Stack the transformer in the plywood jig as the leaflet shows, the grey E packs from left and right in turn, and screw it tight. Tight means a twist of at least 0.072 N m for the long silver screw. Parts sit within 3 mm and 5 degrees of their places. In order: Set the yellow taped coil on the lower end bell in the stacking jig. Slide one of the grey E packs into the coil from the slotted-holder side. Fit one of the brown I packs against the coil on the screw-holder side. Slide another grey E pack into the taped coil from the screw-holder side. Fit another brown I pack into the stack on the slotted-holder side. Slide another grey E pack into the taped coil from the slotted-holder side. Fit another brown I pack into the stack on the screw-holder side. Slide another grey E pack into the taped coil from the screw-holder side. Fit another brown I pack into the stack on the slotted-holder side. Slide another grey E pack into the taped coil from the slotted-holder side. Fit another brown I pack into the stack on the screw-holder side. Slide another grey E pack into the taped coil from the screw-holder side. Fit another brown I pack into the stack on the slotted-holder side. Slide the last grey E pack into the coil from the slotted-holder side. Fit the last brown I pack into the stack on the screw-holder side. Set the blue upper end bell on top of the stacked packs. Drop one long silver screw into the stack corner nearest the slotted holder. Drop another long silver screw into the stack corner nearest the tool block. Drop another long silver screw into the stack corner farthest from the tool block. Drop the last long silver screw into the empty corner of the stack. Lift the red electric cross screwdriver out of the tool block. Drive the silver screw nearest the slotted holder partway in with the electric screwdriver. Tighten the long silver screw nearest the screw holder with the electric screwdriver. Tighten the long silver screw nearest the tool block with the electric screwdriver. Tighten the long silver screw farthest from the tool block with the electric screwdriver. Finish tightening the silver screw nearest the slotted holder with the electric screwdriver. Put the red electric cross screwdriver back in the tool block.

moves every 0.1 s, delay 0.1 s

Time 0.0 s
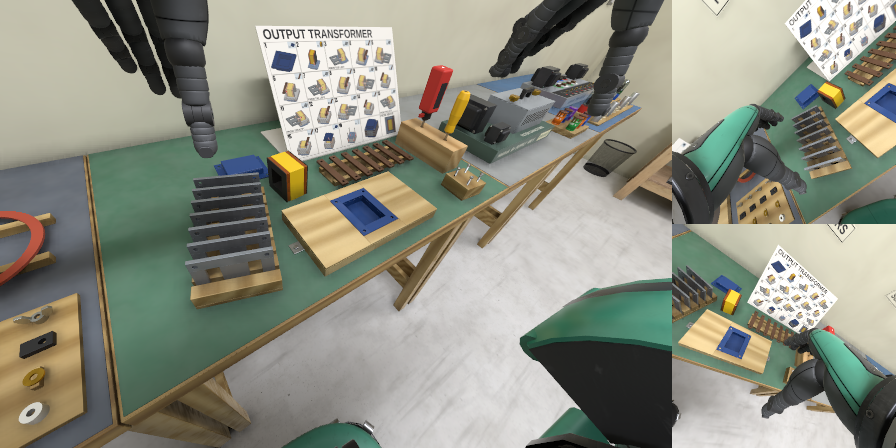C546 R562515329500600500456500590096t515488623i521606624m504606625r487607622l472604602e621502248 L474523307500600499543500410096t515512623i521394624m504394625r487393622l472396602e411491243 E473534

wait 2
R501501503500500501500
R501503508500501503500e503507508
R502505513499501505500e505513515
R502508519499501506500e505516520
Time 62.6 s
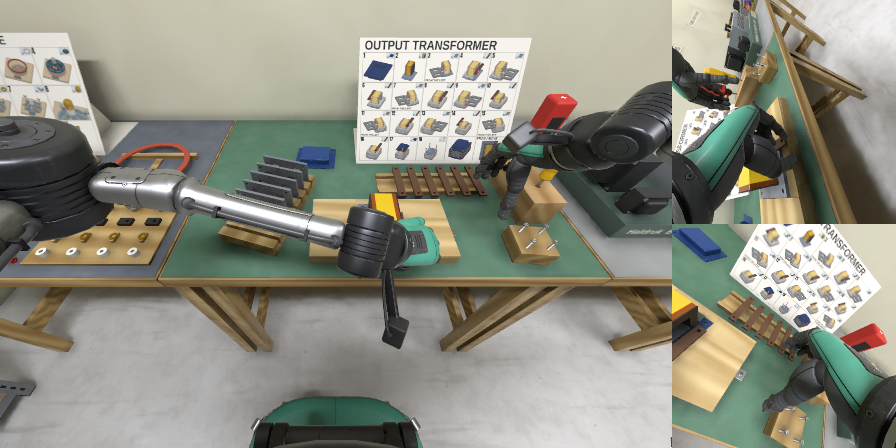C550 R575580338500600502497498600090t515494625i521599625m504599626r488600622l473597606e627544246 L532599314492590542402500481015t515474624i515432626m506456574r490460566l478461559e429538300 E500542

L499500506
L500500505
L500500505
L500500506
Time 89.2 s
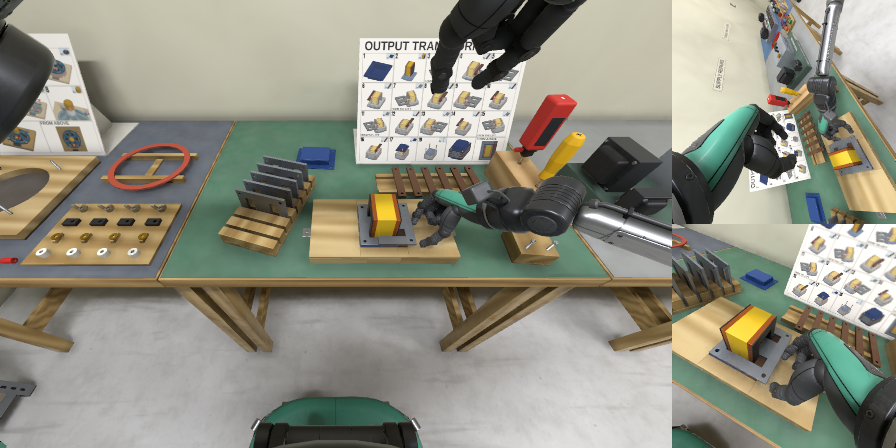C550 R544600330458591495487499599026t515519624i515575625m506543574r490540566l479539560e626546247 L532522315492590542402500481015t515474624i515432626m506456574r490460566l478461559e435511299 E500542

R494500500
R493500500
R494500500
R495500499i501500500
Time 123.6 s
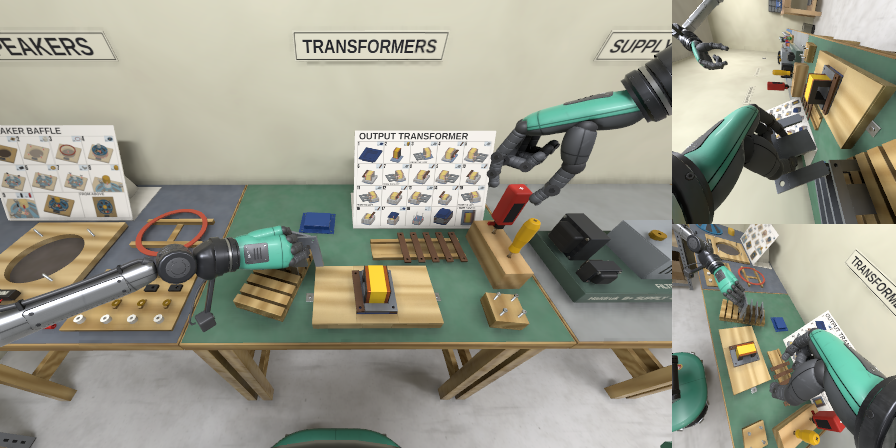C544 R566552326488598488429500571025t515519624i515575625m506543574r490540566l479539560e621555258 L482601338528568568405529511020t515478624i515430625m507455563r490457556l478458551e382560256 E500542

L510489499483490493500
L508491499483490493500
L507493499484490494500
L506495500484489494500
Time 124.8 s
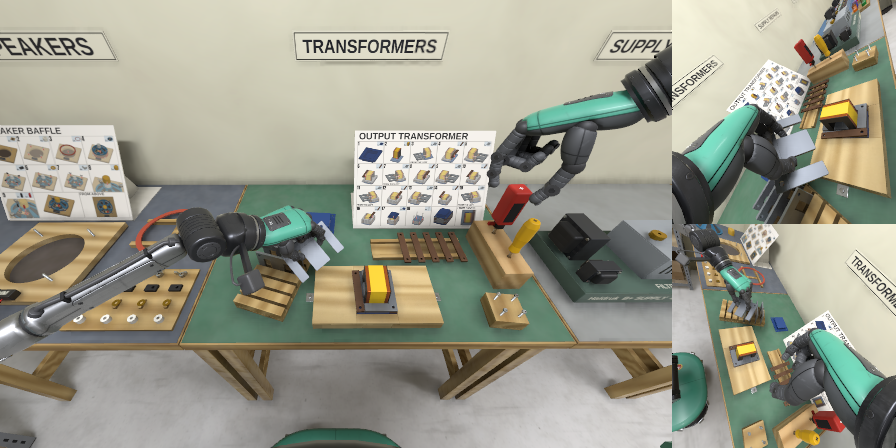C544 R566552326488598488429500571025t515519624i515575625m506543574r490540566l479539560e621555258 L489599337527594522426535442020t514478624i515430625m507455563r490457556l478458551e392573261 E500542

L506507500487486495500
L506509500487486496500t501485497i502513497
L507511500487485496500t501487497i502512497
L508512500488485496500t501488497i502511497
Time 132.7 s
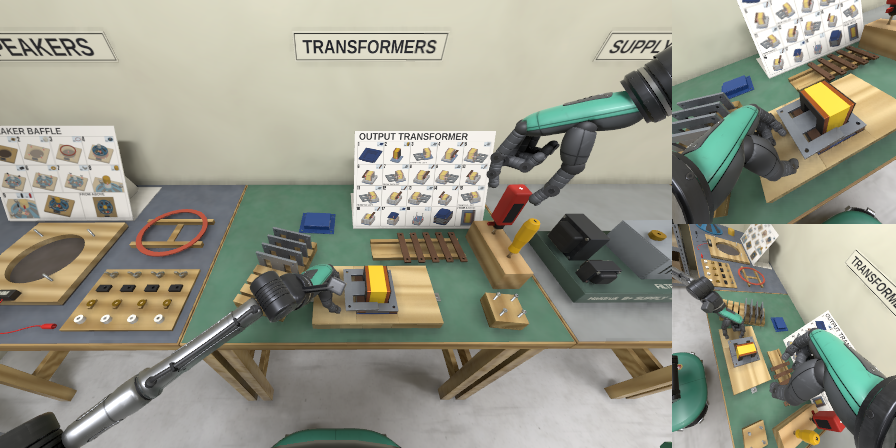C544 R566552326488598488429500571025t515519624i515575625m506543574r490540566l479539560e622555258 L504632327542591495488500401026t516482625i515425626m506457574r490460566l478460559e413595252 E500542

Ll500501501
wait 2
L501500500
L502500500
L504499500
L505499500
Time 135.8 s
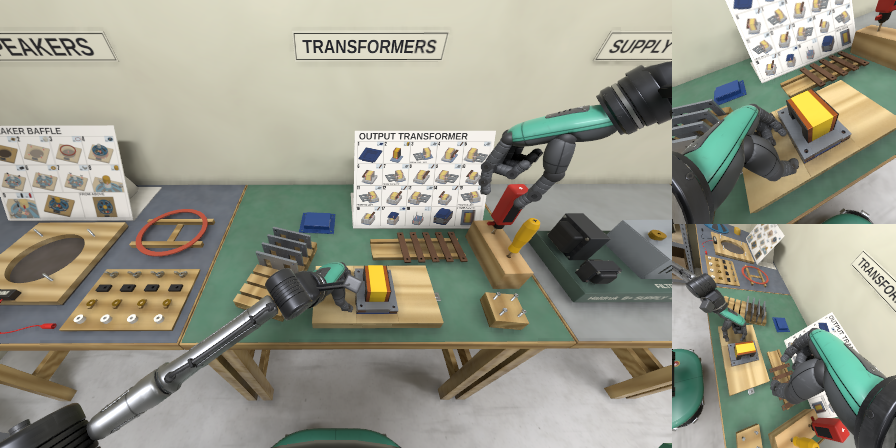C544 R565561331490599490424499565018t515523624i515570626m506543574r490540566l479539560e620559259 L509628327543590494487500401026t516482625i515425626m506457574r490460566l478461560e417596255 E500542

R491544523505487497500t500503500 L493461500498500501500
R490546525506487498500t500501500i500497499 L496452500
R491546525506487498500t500507499i501491498m500500499r500500499l500501499 L499447501499501501500
R491546524506487498500t499500500i500499500m500500501r500500501l501500500 L500448500e503490523
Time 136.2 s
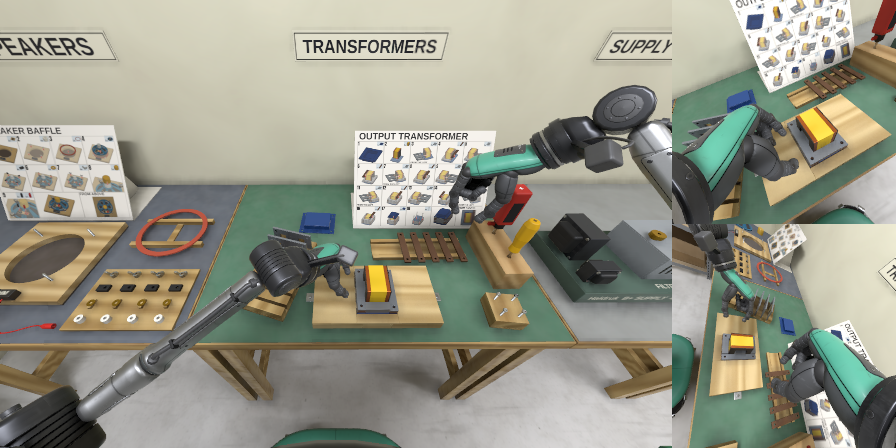C544 R561581341495600496413497549013t516526624i516564625m506543574r490540566l479539559e614567263 L507609327542591493487498401026t515482625i515425626m506457574r490460566l478461560e416593261 E500542

R491546524507487498500t500505499i500495499m500500499r500500499l500500499 L500453500501500500500e503490521
R491546524507487497500t500499501i499505501m500500501r500500501l500500501 L499466500
R491546524506487497500 L499480500501500499500
R491546525506487498500 L500490500
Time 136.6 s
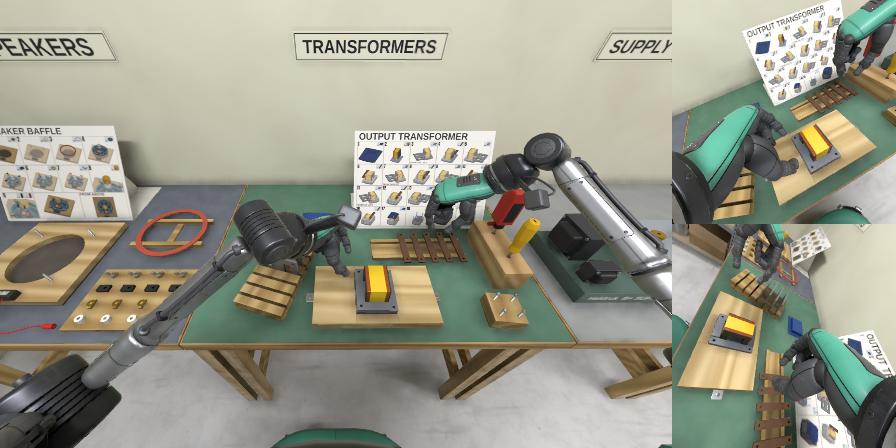C544 R558601352499600504405497530011t515528624i515565625m506543574r490540566l478539560e605573269 L507594327542590494487500401026t515482625i515425626m506457574r490460566l478461560e417590267 E500542

R491546525507486498500t500499500
R491546524507486497500
R492544523506487497500
R493540522506489498500
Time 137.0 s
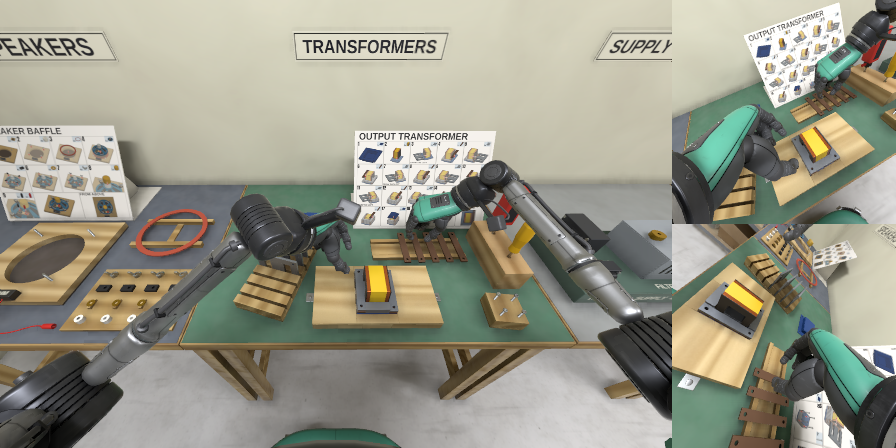C544 R554621363501599512400499510013t515527624i515567625m506543575r490540566l478539560e595576277 L507593327542590494487500401026t515482625i515425626m506457574r490460566l478461560e417590267 E500542

R493534518505490498500
R495524513504493499500
R497513508503496499500
R499505503
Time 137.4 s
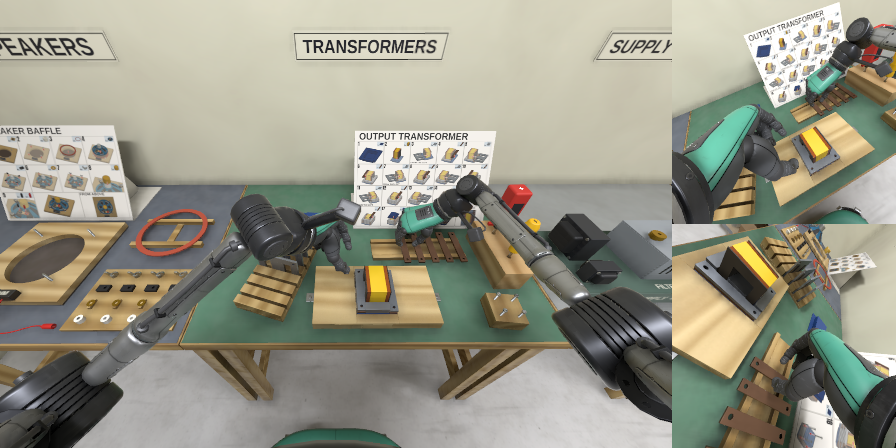C544 R552632369501598518400501499013t515527624i515567625m506543575r490540566l478539560e587576283 L507593327542590494487500401026t515482625i515425626m506457574r490460566l478461560e418590267 E500542

hold
hold
hold
R500500500
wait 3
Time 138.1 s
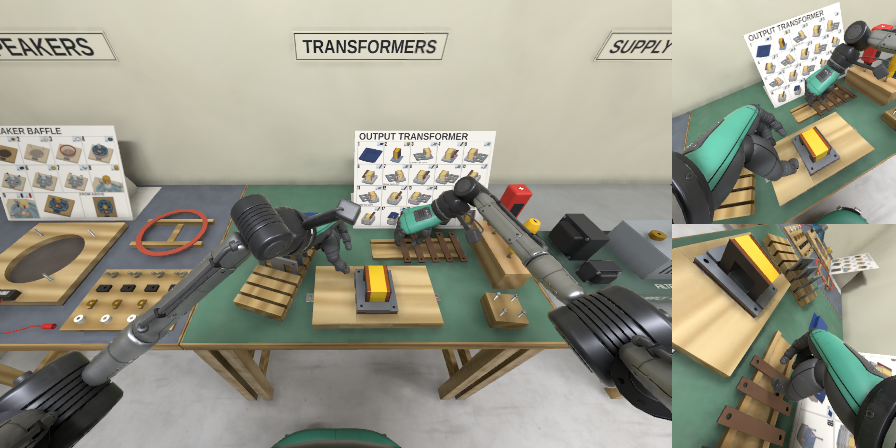C544 R552633369501598518400501499013t515527624i515567625m506543575r490540566l478539560e587576283 L507593327542590494487500401026t515482625i515425626m506457574r490460566l478461560e417590267 E500542

R500502500
R500505500
R500508500500500501500
R499510500
R499511500
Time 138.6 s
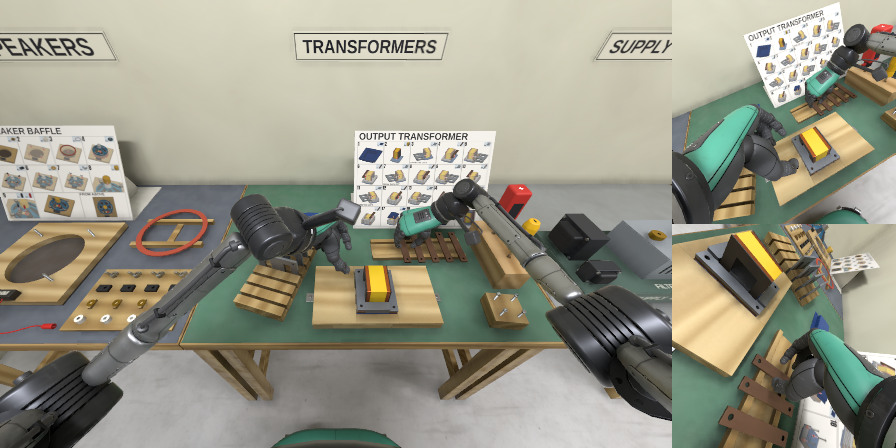C544 R552635369500598518400501499013t515527624i515567625m506543575r490540566l478539560e585576283 L507593327542590494487500401026t515482625i515425626m506457574r490460566l478461560e417590267 E500542

R500509500
R500506500
R500503500
hold
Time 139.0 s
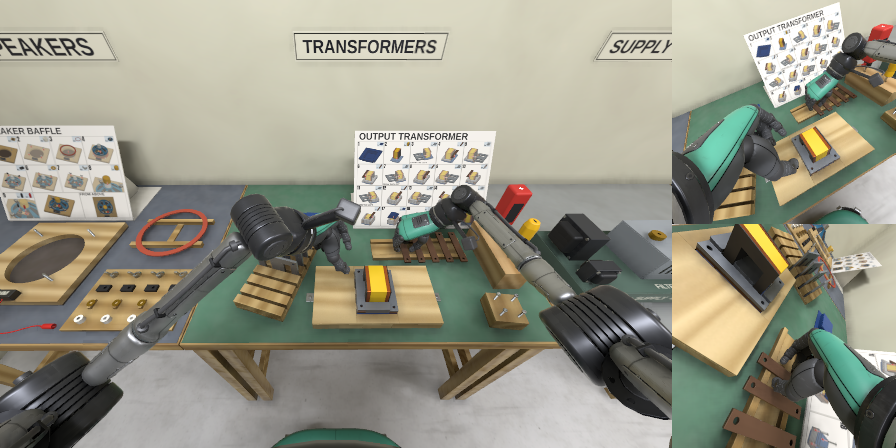C544 R552639369500598518400501499013t515527624i515567625m506543575r490540566l478539560e584577284 L507593327542590494487500401026t515482625i515425626m506457574r490460566l478461560e417590267 E500542

R500500500
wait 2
Rt500505500i500495500
hold
Rt500505500i501495500
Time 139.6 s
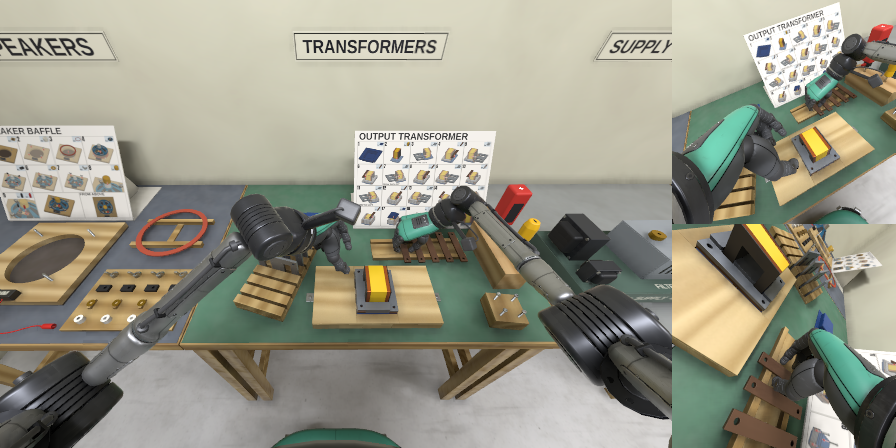C544 R552639369500598518400501499008t515530624i515563626m506543575r490540566l478539560e584577284 L507593327542590494487500401026t515482625i515425626m506457574r490460566l478461560e417590267 E500542

Rt500505500i501494500
Rt500503499i500496499
Rt500510496i501489496m500500497r500500498l501500498
Rt502518494i503483493r500500497l501500497
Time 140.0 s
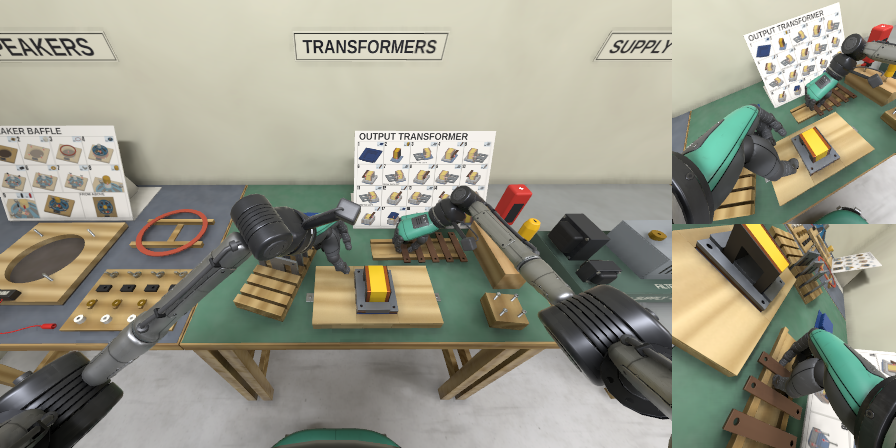C544 R552639369500598518400501499006t515531624i515561625m506543574r490540566l479539560e584577284 L507593327543590494487500401026t515482625i515425626m506457574r490460566l478461560e417590267 E500542

Rt502520493i503482493m500500497
Ri503482493m500500497r500500497l501500497
Rm500500497r500500497
Rm500500497r500500497l500500498
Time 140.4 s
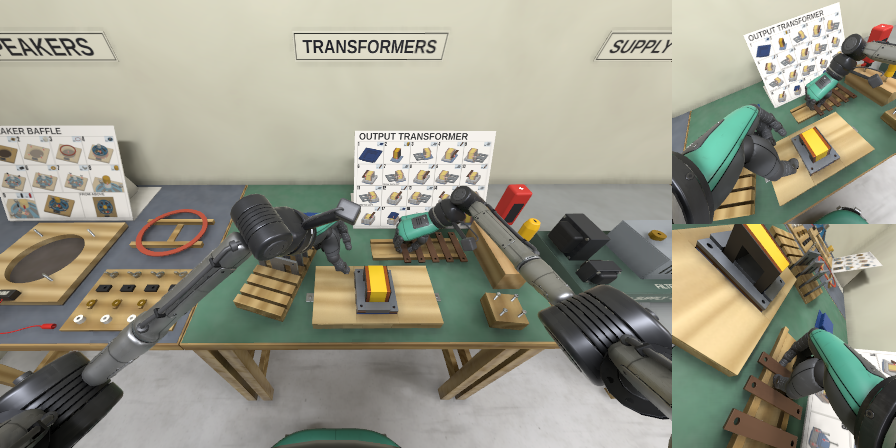C544 R552639369500598518400501499005t515532624i516560625m506544570r490540562l479539556e584577284 L507593327542590494487500401026t515482625i515425626m506457574r490460566l478461560e417590267 E500542

Rm500500497r500500497l500500498
hold
R500498500m500500497r500501497l500501498
R500496500
R500491500m500500497l500501498
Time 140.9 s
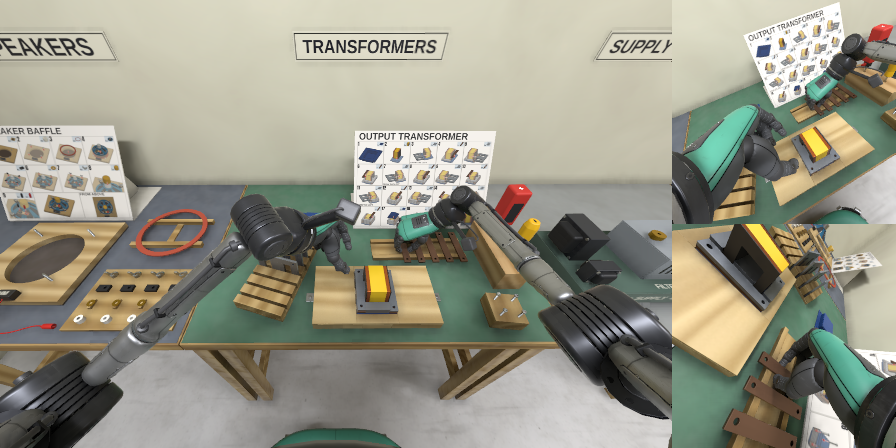C544 R552639369500598518400501499005t515532624i516560625m507544566r490541558l479540553e584577284 L507593327542590494487500401026t515482625i515425626m506457574r490460566l478461560e417590267 E500542

R500485500m500500497r499501498
R499479497
R498475490502500500500
R495475481504500499500m500501499r500502499l500501499
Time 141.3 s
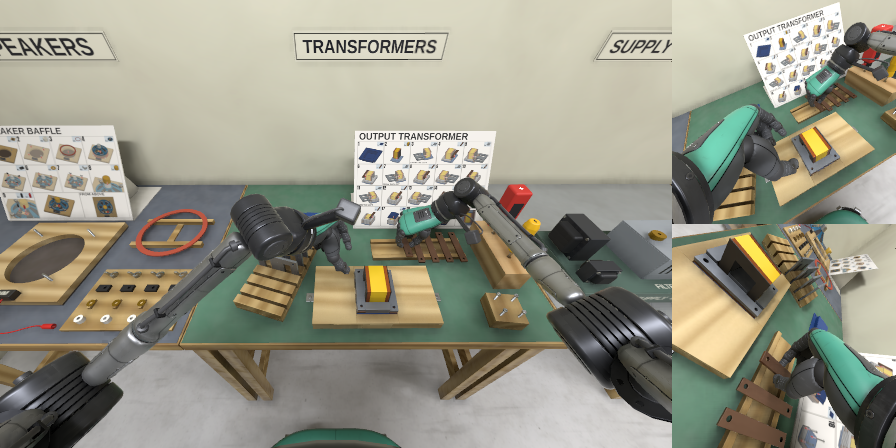C544 R551630368500598520400501499005t515532624i516560625m507544563r490541556l478541552e588577281 L507593327543590494487500401026t515482625i515425626m506457574r490460566l478461560e417590267 E500542

R492478470504500498500
R491481460503500498500
R492483453501499499500e530502467
R493486450496499500500
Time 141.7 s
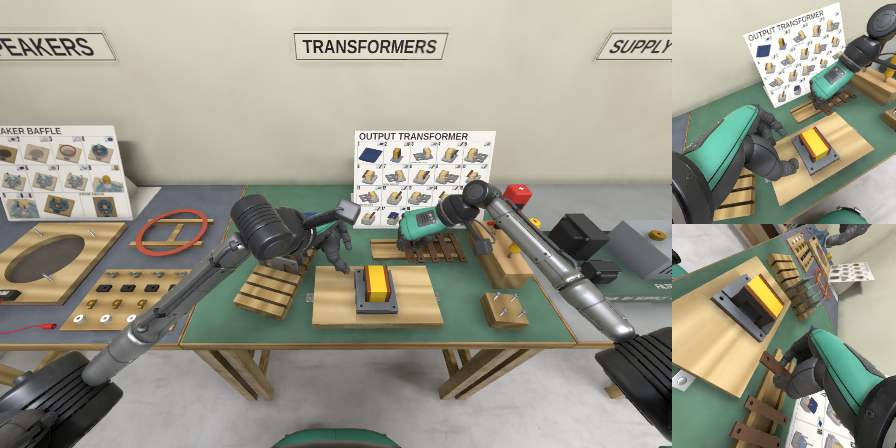C544 R548622352503597524400503499005t515532624i516560625m507545562r490543556l478542551e600580267 L507593327543590494487500401026t515482625i515425626m506457574r490460566l478461560e417590267 E500542

R493489450492499501500
R491494451491499501500
R488501452493500501500
R483507456497501502500
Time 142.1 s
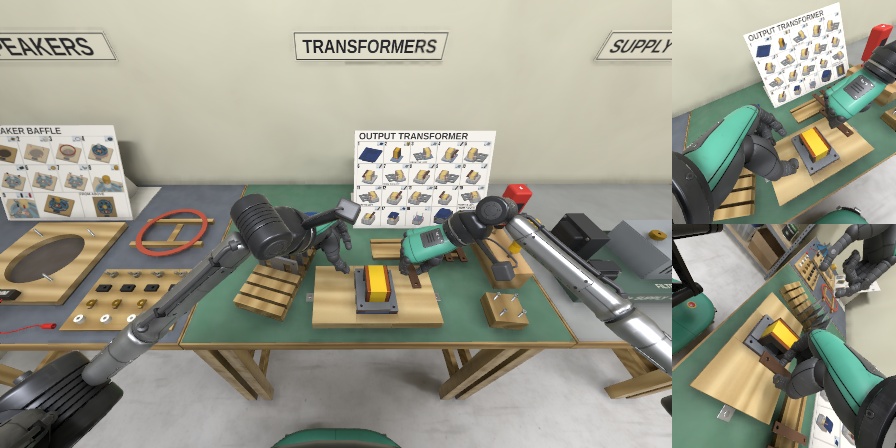C544 R543619330501599515400502498005t515532624i516560625m507545562r490543556l478542551e608578256 L507593327543590494487500401026t515482625i515425626m506457574r490460566l478461560e417590267 E500542

R481510463501502502500
R483510473503502501500
R488508483503501501500
R493504491
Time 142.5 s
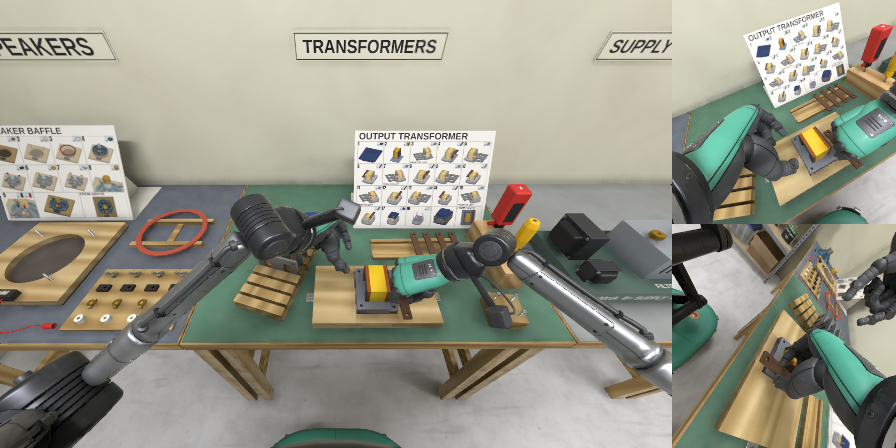C544 R536623318500598518400500500005t515532624i516560625m507545562r490543556l478542551e611579248 L507593327543590494487500401026t515482625i515425626m506457574r490460566l478461560e417590268 E500542

hold
R499500500
hold
hold
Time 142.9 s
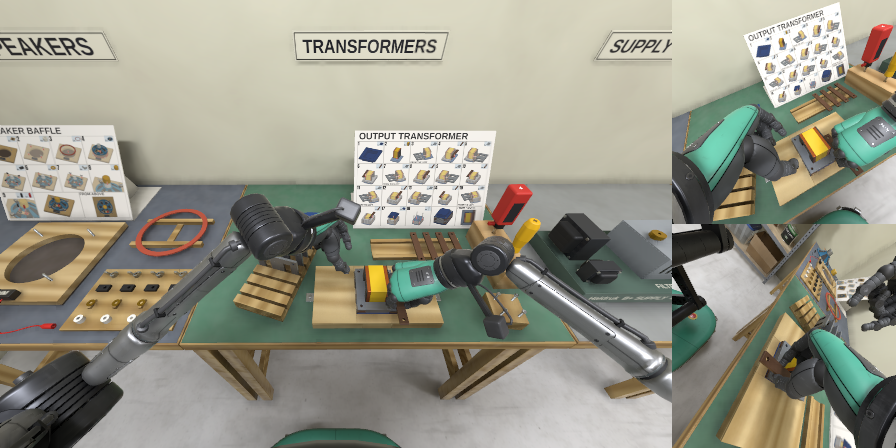C544 R536623317499598518400499500005t515532624i516560625m507545562r490543556l478542551e611579247 L507593327542590494487500401026t515482625i515425626m506457574r490460566l478461560e417590267 E500542

hold
hold
Rt503520493
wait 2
R500500500
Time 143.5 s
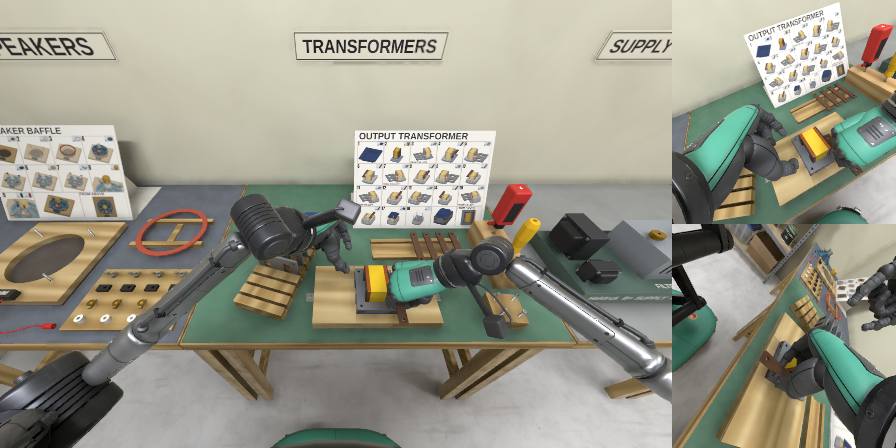C544 R536623317499598518400499500005t516532624i516560625m507545562r490543556l478542551e611579247 L507593327542590494487500401026t515482625i515425626m506457574r490460566l478461560e417590267 E500542

R500501500501501501500
R501503500501501503500
R501505499500501504500
R500508499500501504500
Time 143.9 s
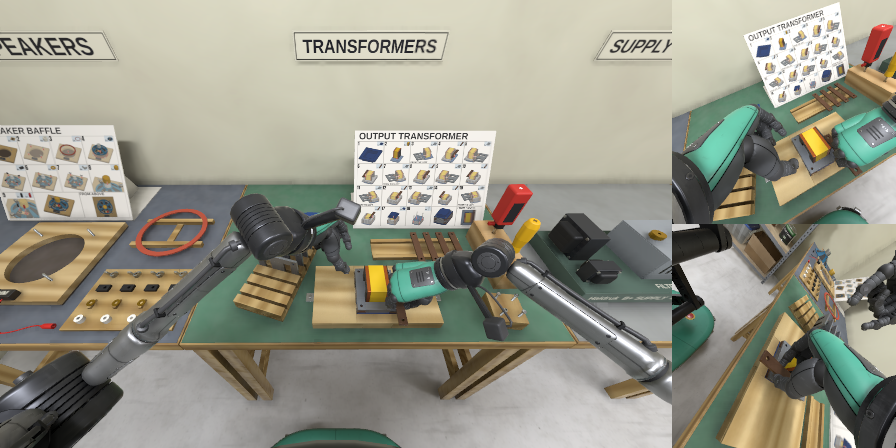C544 R536624317497598519400496501005t516532624i516560625m507545562r490543556l478542551e612579245 L507593327543590494487500401026t515482625i515425626m506457574r490460566l478461560e417590267 E500542

R500509500500501503500
R500510500500501502500
R499510500
R499509500
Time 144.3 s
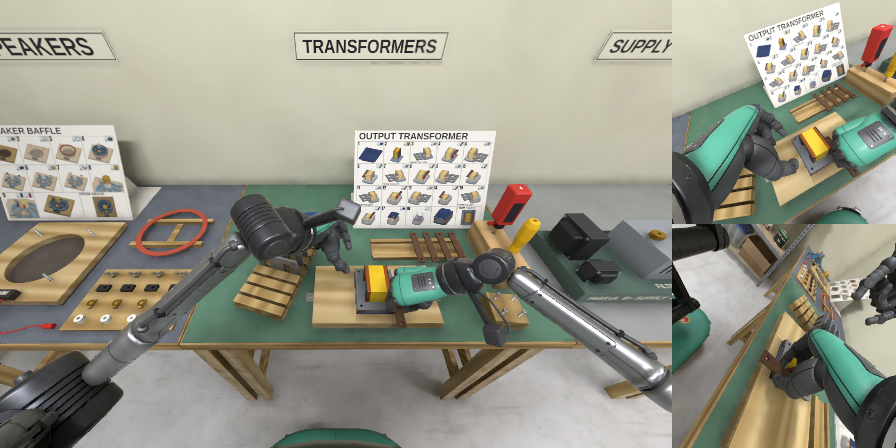C544 R536629317493598518400492502005t516532624i516560625m507545562r490543556l478542551e611580244 L507593327542590494487500401026t515482625i515425626m506457574r490460566l478461560e417590267 E500542

R500507499
R500504499
R500502500
hold
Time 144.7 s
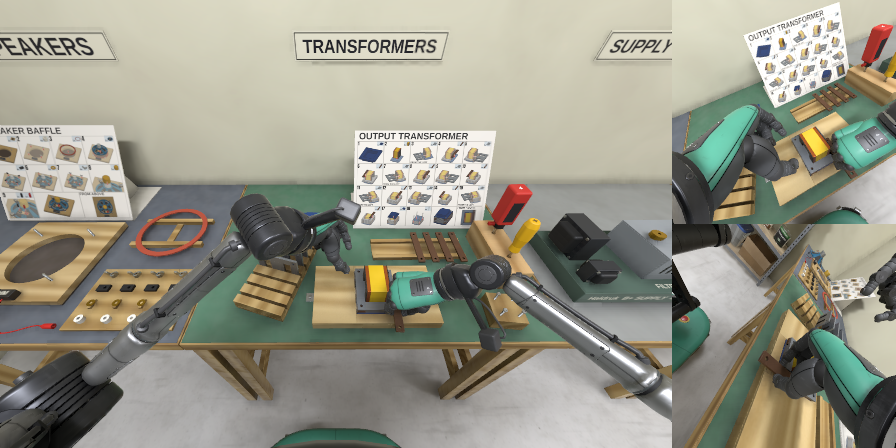C544 R536631317493598518400493502005t516532624i516560625m507545562r490543556l478542551e610581243 L507593327542590494487500401026t515482625i515425626m506457574r490460566l478461560e417590267 E500542

hold
hold
R500500500t501510497i502491497
Rt501500500i500499500
Rt500499500i500501500
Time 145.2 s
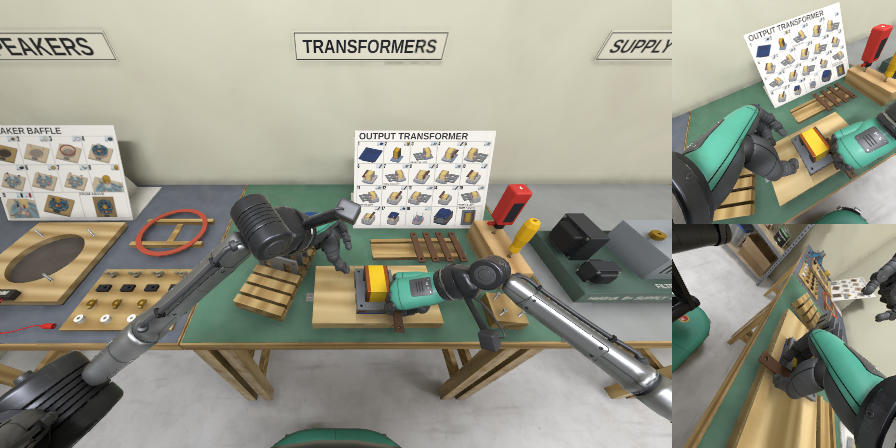C544 R536632317493598519400493502006t516532624i516561625m507545562r490543556l478542551e610581243 L507593327542590494487500401026t515482625i515425626m506457574r490460566l478461560e417590268 E500542

Rt500498500i500501500
Rt500498500i500502500
Rt500498500i500502500
Rt500497500i500503500
